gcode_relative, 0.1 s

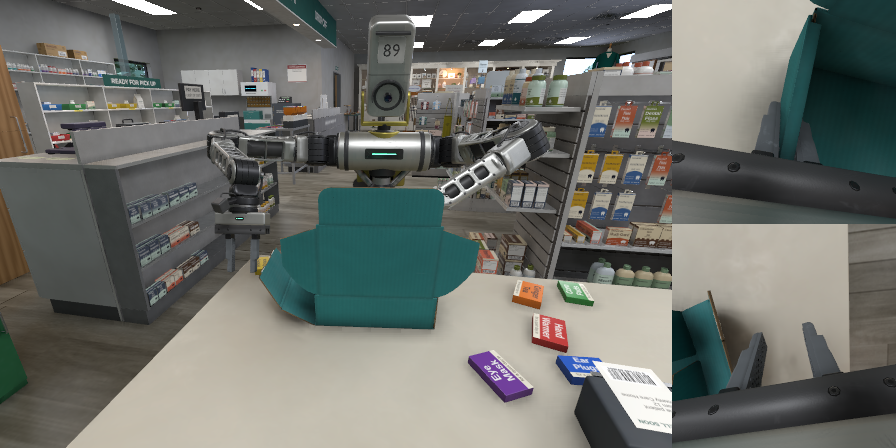R 522 -325 101, 34 1 -94, 3 -100 0, 40. L 513 88 26, 48 2 -88, 3 -100 0, 10. Base. Camera 1166 -60 446, -93 -8 -35, -8 100 0

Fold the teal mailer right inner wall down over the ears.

T2 G91 G1 X0.0 Y0.0 Z0.0 A0.0 B0.0 C0.0 S8.4
